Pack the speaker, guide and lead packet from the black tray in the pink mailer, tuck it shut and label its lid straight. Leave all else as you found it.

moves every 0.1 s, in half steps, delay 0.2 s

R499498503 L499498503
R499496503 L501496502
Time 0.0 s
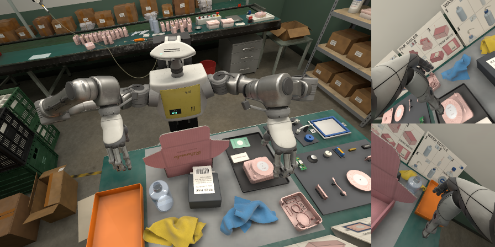C547 R438633338500600500515500401104t509490633i525612635m507613635r489613631e355615381 L560637328500600500485500599104t509510633i525388635m506387635r489387631e616628406

R501492502e503494496 L501492502e499494498
R501484502e503486496 L499484503e499486498
R499476503e501478497 L499474503e498478496
R499468503e501472497 L499468503e498472496
R499462503e501464497 L501462502e499466498
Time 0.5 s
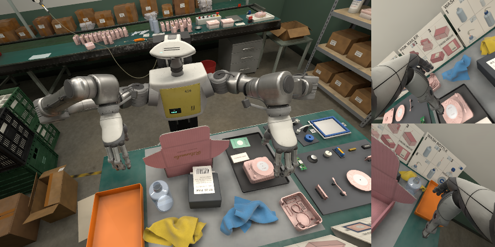C547 R438630338500600500515500401104t509490633i525612635m507613635r489613631e355612381 L560634328500600500485500599104t509510633i525388635m506387635r489387631e615624406

R501456502e503458496 L501456502e498460496
R501448502e503454496 L501448502e498456496
R501442502e504452495 L499442503e495452496
R500446504e503454496 L499446503e496454497
R500454504e501458497 L499454503e498458496
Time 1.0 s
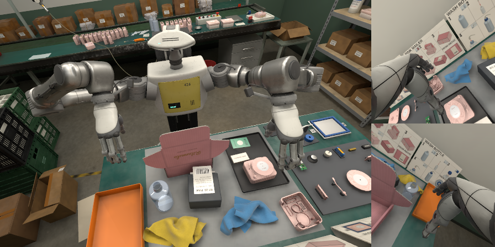C547 R438617338500600500515500401104t509490633i525612635m507613635r489613631e356600381 L560622328500600500485500599104t509510633i525388635m506387635r489387631e615613406

R501454502e501458497 L499454503e498458496
R500454500e503458496 L499454503e498458496
R499454503e501458497 L499454503e499458498
R499454503e501458497 L499454503e499458498
R499456503e501458497 L499456503e499460498
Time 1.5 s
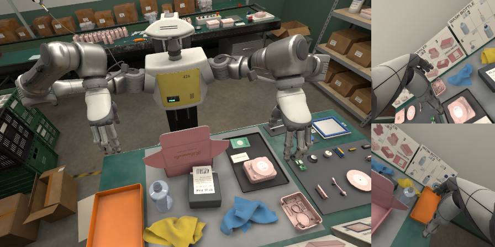C547 R438605338500600500515500401104t509490633i525612635m507613635r489613631e356588381 L560609328500600500485500599104t509510633i525388635m506387635r489387631e615601406

R501456502e501458497 L501456502e499460498
R501458502e501460497 L501458502e499460498
R501454502e503460496 L501456502e498460496
R499456503e503460496 L499456503e498460496
R499458503e501460497 L499456503e498460496
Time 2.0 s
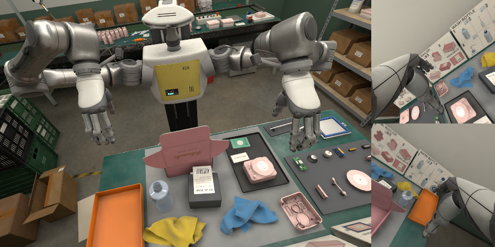C547 R438593338500600500515500401104t509490633i525612635m507613635r489613631e356577381 L560598328500600500485500599104t509510633i525388635m506387635r489387631e615589406

R499456503e501458497 L499454503e498460496
R500456504e501458497 L499456503e499460498
R500454504e503458496 L499456503e499458498
R501454502e503458496 L502454504e498458496
R501456502e503458496 L502454504e498460496
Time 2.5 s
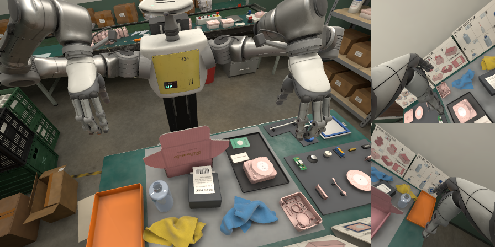C547 R438582338500600500515500401104t509490633i525612635m507613635r489613631e356565381 L560587328500600500485500599104t509510633i525388635m506387635r489387631e615578406

R499456503e501460497 L499456503e498460496
R499456503e501460497 L499456503e498458496
R499456503e503458496 L499456503e498458496
R501454502e503456496 L499454503e498458496
R501454502e503458496 L499454503e498458496
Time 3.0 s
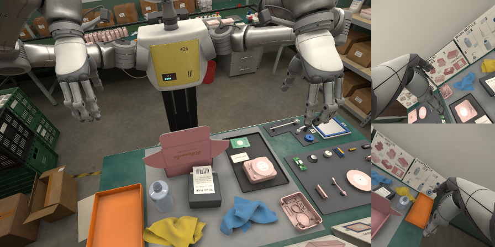C547 R438570338500600500515500401104t509490633i525612635m507613635r489613631e356554381 L560575328500600500485500599104t509510633i525388635m506387635r489387631e615566406

R500456504e503460496 L501456502e498460496
R499456503e501460497 L501456502e498460496
R499456503e501458497 L499456503e498460496
R499454503e501458497 L500454504e498458496
R500456504e503458496 L500456504e498460496
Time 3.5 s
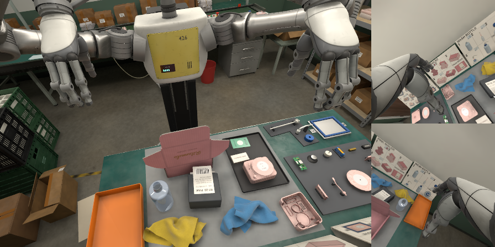C547 R438559338500600500515500401104t509490633i525612635m507613635r489613631e356542381 L560563328500600500485500599104t509510633i525388635m506387635r489387631e615554406

R502458504e501460497 L499458503e499460498
R501464502e501464497 L499464503e499464498
R499472503e499470498 L501472502e501470497
R499480503e499478498 L501480502e501480497
R499488503 L499488503
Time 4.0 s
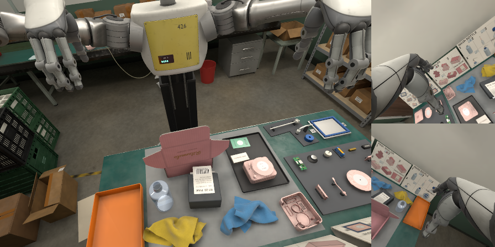C547 R438549338500600500515500401104t509490633i525612635m507613635r489613631e355532381 L560554328500600500485500599104t509510633i525388635m506387635r489387631e615544406

hold
hold
hold
hold
B498500500
B489500502
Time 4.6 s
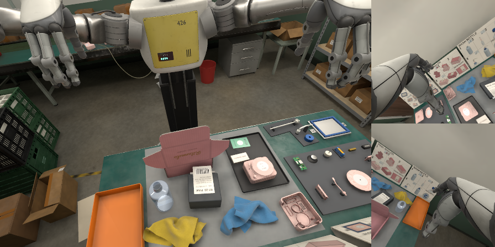C547 R438548338500600500515500401104t509490633i525612635m507613635r489613631e355530381 L560552328500600500485500599104t509510633i525388635m506387635r489387631e615543406

B475500504
B460500506
B449500507
B443499509
B440499509
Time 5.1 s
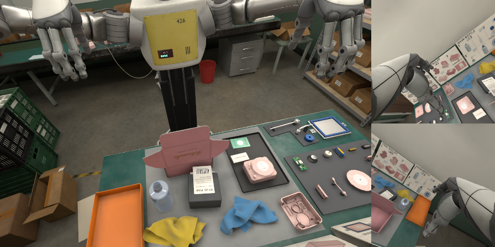C547 R437548352500600500517500401104t509490633i525612635m507613635r489613631e354530395 L560553344500600501483499599104t509510633i525388635m506387635r489387631e614542425

B442500509
B448500508
B458500506
B471500504
B486500502
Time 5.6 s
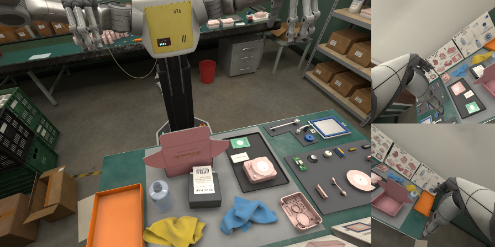C547 R436548380500600500520500402104t509490633i525612635m507613635r489613631e352530419 L559552376500600500480500598104t509510633i525388635m506387635r489387631e611543456

L502502495
hold
hold
hold
hold
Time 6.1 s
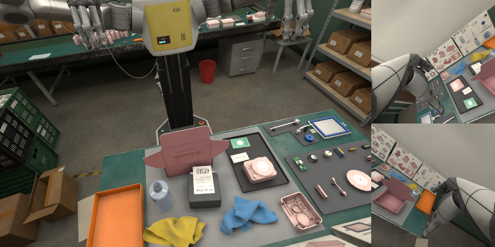C547 R436548381500600500520500402104t509490633i525612635m507613635r489613631e352530422 L559553377500600501480499598104t509510633i525388635m506387635r489387631e610543460

hold
hold
hold
hold
L500518496
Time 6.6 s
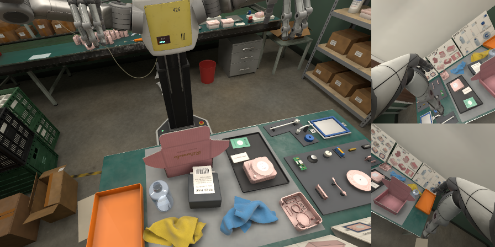C547 R436548383500600500520500402104t509490633i525612635m507613635r489613631e352530422 L559552379500600500480500598104t509510633i525388635m506387635r489387631e610543460

L502540490
L505568479
L506586469
L506596465
L505598463
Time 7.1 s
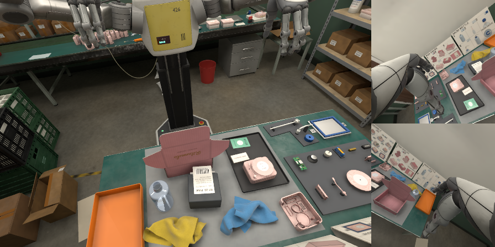C547 R436548383500600500520500402104t509490633i525612635m507613635r489613631e352530422 L560566374500600500480500598104t509510633i525388635m506387635r489387631e611550459

L505596463
L505596463498498501500
L505596463e494550485
L505596463
L507596462
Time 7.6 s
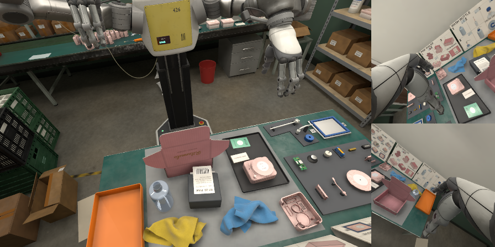C547 R436548383500600500520500402104t509490633i525612635m507613635r489613631e352530422 L561592363500600501479499598104t509510633i525388635m506387635r489387631e611564456

L507598462
L507598462
L505596463497498499500
L506596465
L505598468e474554482
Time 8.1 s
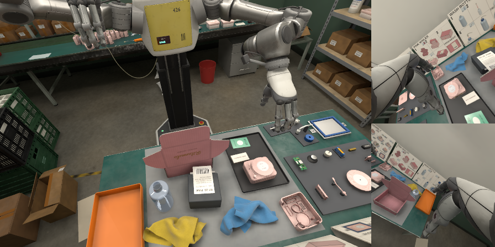C547 R436548383500600500520500402104t509490633i525612635m507613635r489613631e352530422 L563619352500600501479499598104t509510633i525388635m506387635r489387631e607579452

L505598468e473552483
L505598470e470552482
L506600472497498499500e469552485
L506600477
L504598482
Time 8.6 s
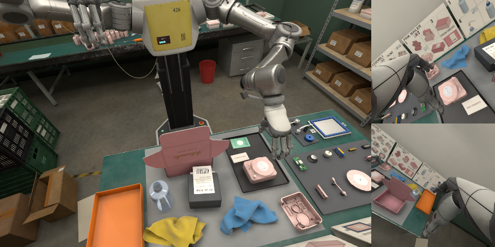C547 R436548383500600500520500402104t509490633i525612635m507613635r489613631e352530422 L564646343500600501478499598104t509510633i525388635m506387635r489387631e600592448

L502592487
L501572493
L501544497
L500520500
hold
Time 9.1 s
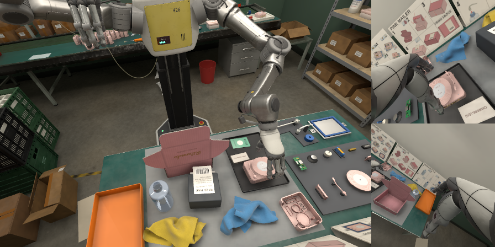C547 R436548383500600500520500402104t509490633i525612635m507613635r489613631e352530422 L565667340500600500478500598104t509510633i525388635m506387635r489387631e593604447

hold
L501496502
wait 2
L502496504
L500494504
L500496504
hold
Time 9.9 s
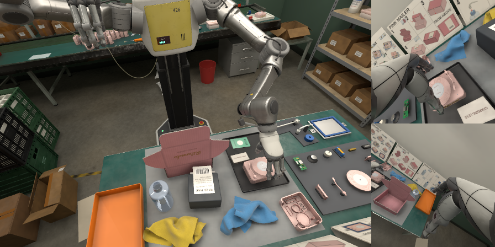C547 R436548383500600500520500402104t509490633i525612635m507613635r489613631e352530422 L565668340500600500478500598104t509510633i525388635m506387635r489387631e593604447

hold
hold
L497516504t500498500i500501500m500501500r500502500
L496534505t500493502i500504501m500502500
L496544505t500498501i500501500m500501500
L500544504t500501500m500501500
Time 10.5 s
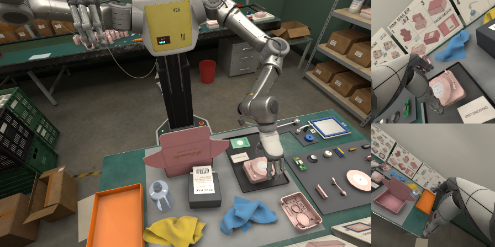C547 R436548383500600500520500402104t509490633i525612635m507613635r489613631e352530422 L564670340500600500478500598104t509508633i525389635m506388635r489388631e592607448

L499538503500500500500i500499500e483514493
L501530502
L501516502
hold
hold
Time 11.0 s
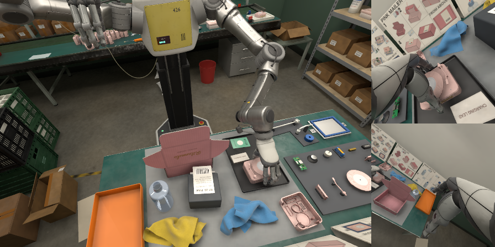C547 R436548383500600500520500402104t509490633i525612635m507613635r489613631e352530422 L564680340500600500478500598103t509509633i525389635m506389635r489389631e589610447

hold
Lt501496500i500502500m500504500r500503500
Lt501493500i500505500m500507500r500507500
Lt501491500i500508500m500510500r500510500
Lt502491500i500509500m500510500r500510500
Lt500501500i500509500m500505500r500505500
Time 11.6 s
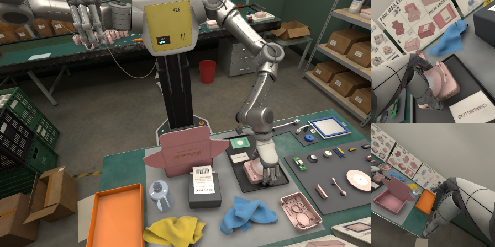C547 R436548383500600500520500402104t509490633i525612635m507613635r489613631e352530422 L564680340500600500478500598089t510502634i525395636m506396635r489396631e589611448

Lt500493501i500501500m500501500r500501500
Lt501479501i500504501m500502500r500502500
Lt502467500i499509501m500505500r500503500
Lt502467499i499515501m500509500
Lt501469499i499517501m500511500r500506501
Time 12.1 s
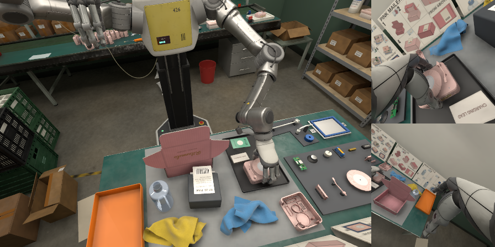C547 R436548383500600500520500402104t509490633i525612635m507613635r489613631e352530422 L564680340500600500478500598085t510499634i525398636m506398635r489398631e589611448

L499486503t501469499
L499466503t501469499
L494448514500508500500t501468499r500505500
L485442535500522500500t501468498m500509499
L472448554500532500500t501468498
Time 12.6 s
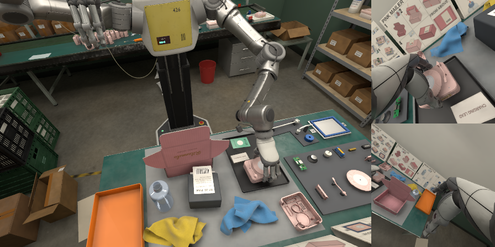C547 R436548382500600500520500402104t509490633i525612635m507613635r489613631e352530422 L564675341500600500480500598084t510499634i525399636m507398635r489398631e592608448

L461454566500536500500t501468499i499515501
L450460572501538502500t501468498m500510500e541468530
L444464573503540501500t501469498e536464524
L439466569503540501500t501468498e526466515
L435470562503540501500t501469499i499516501e518472508
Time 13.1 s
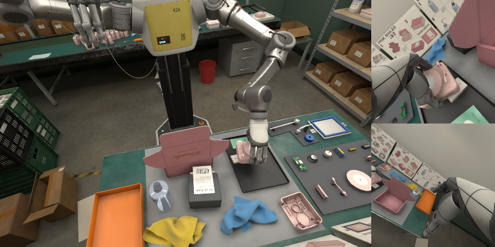C547 R436548383500600500520500402104t509490633i525612635m507613635r489613631e351530422 L553663358500600499512501599084t510499634i525399636m507398635r489398631e604600457

L433474554501540502500t501469499e512472501
L430476544501538502500t501469499
L431478537503538501500t501469499
L427482530503540501500t501469499
L427484521501540502500t501468499
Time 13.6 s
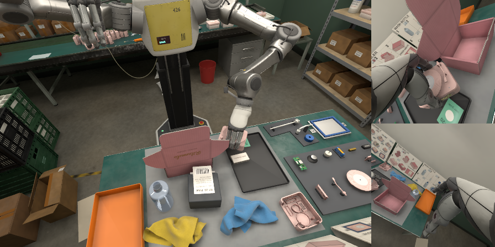C547 R436548383500600500520500402104t509490633i525612635m507613635r489613631e352530422 L535657371500600500546500589084t510499634i525399636m507398635r489398631e607593458

L427486512501540502500t501468499
L428488505500538500500t501468498
L428490497500538500500t501469498
L428494493501538502500t501469498
L429494486501538502500t501469499
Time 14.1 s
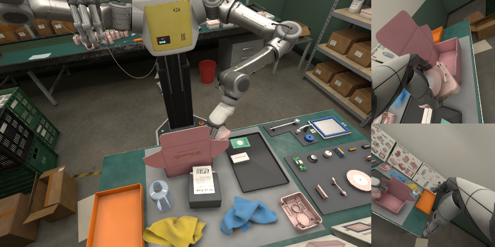C547 R436548383500600500520500402104t509490633i525612635m507613635r489613631e352530422 L516655373501600500574500567084t510499634i525399636m507398635r489398631e600589447

L430496479500538500500t501469499
L430498471498538501500t501469499
L430500467498538501500t501469499
L433502463500536500500t500469499
L443500469500530500500t500468498
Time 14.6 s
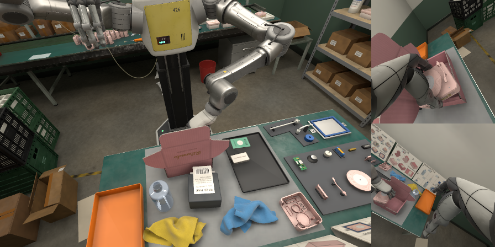C547 R436548383500600500520500402104t509490633i525612635m507613635r489613631e352530422 L497655366500600500593500536084t510499634i525399636m507398635r489398631e584585432

L459498479498522501500t500468498e442502468
L478498489498514501500t500469499
L494498497t500469499
L501496502t500469499
Lt500469498
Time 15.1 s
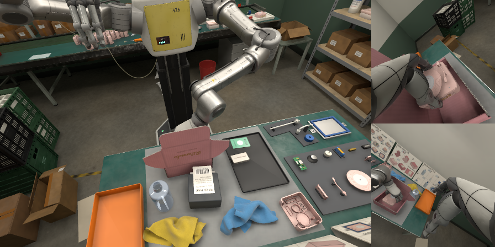C547 R436548383500600500520500402104t509490633i525612635m507613635r489613631e352530422 L487656360500600501598500519084t510499634i525399636m507398635r489398631e571585424

Lt500469498
Lt500469498
L501500502t500469499
L502520504t500469499
L502542504t500469499
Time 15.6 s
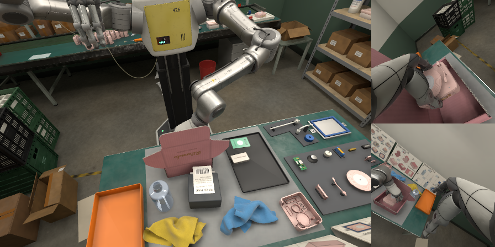C547 R436548383500600500520500402104t509490633i525612635m507613635r489613631e352530422 L487656360500600500598500519084t510499634i525399636m507398635r489398631e571585424

L500564504t500469499
L500574504t500469498
L503576505t500468498
L502568504t500469498e475538504
L502550504t500469499
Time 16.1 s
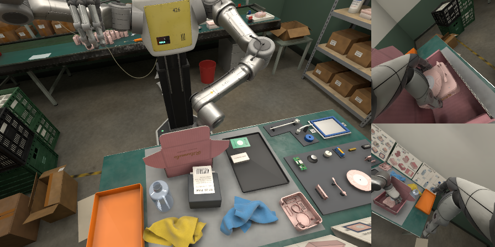C547 R436548383500600500520500402104t509490633i525612635m507613635r489613631e352530422 L487673360500600501598500519084t510499634i525399636m507398635r489398631e567596426

L500528504t500469499
L502510504t500469499
Lt500469498
L502498504t500468498
Lt500469498
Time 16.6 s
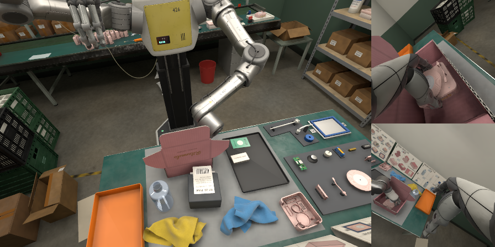C547 R436548383500600500520500402104t509490633i525612635m507613635r489613631e352530422 L487681361500600500598500519084t510499634i525399636m507398635r489398631e565600426

Lt500469499r501506501
Lt500469499
Lt499484501i500508501m500505500r500503500
Lt500499500i500499500m500500501r499500500
Lt500501500m500499500r500499500
Li500499500m500499500r500499500
Lr500499500
Lt500501500i500499500m500499500r500498500
Lt499504500i500495500m500495500r500495500
Lt499506500i500494500m500495500r500494500
Lt499504500r500496500
Lt500501500i499500500
L499486503t500499500i500501500
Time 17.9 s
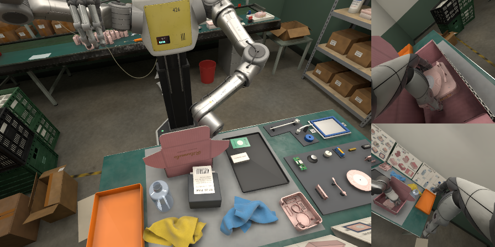C547 R436548383500600500520500402104t509490633i525612635m507613635r489613631e352530422 L487681361500600500598500519099t509507634i525391636m507392636r489391631e565600426

L499464503
L502438504
L504416503
L502416504e519450492
L501436502
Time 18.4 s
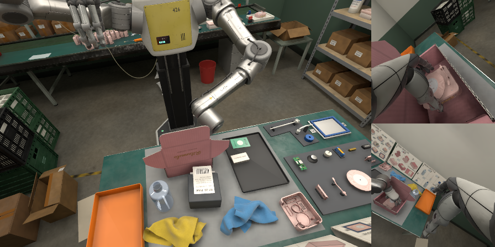C547 R436548383500600500520500402104t509490633i525612635m507613635r489613631e352530422 L487672361500600500598500519099t509506634i525391636m507392636r489391631e569594426

L501462502
L501484502
L501494502
hold
hold
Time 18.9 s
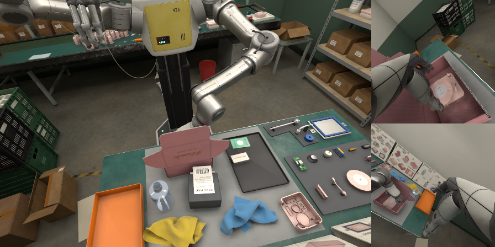C547 R436548383500600500520500402104t509490633i525612635m507613635r489613631e352530422 L487660361500600500598500519099t509506634i525391636m507392636r489391631e571588425

Li499500500m500501500
Lt500501500i497499500m499515499r499509501
Lt500502500i495498499m498545482r499539493
Lt499503500i493497499m500556457r500560469
Lm501538451r501551444
Lt500501500m502514466
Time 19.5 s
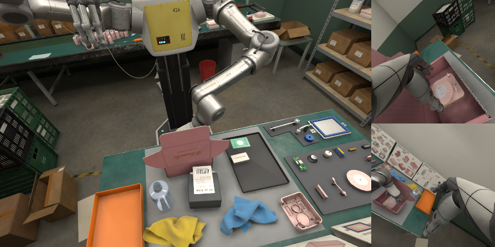C547 R436548383500600500520500402104t509490633i525612635m507613635r489613631e352530422 L487660361500600500598500519083t509508634i521391636m505427625r488420628e571588425

hold
Lr500501493
Lr500499495
L513494507t501495501i500503501
L531490515t500492502i499506502m500500499
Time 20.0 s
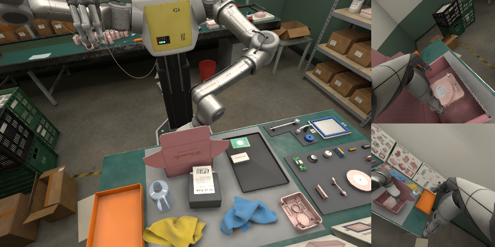C547 R436548383500600500520500402104t509490633i525612635m507613635r489613631e352530422 L487660361500600500598500519073t509510633i517390635m507453581r489458574e571588425

L555486523500502500500t500498500i499500500
L580484532t500498500i499500500
L596486535500504500500t500490501i500508502m500500498r500499498e570486542
L603492536t500501500i500499500m500501500r501500500e566488542
L602498534500504500500t499500500i500499500m500500501e560494545
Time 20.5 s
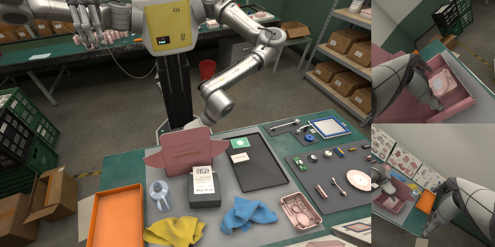C547 R436548383500600500520500402104t509490633i525612635m507613635r489613631e352530422 L500657366500600500598500518065t510504634i516393636m507453580r489457571e585585432

L601506532t499495501i500504501m500500499r500500499e555502548
L601516532503502501500t500485501i501514502m500500496r500500497e547506545
L598524531503504501500t500484501i501514502e542504545
L597532530502504499500t499510498i500491498m500500502r500500502
L595540529502504499500m500500504
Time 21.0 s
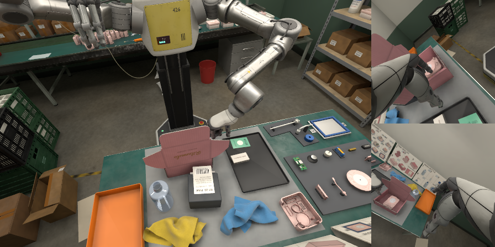C547 R436548383500600500520500402104t509490633i525612635m507613635r489613631e351530422 L527659374499600499599501515047t511492636i517405638m507453577r490457569e600584446

L587552526502504499500
L573562522i500497499
L557560517500502500500
L536548512499502498500
L518530508499502498500
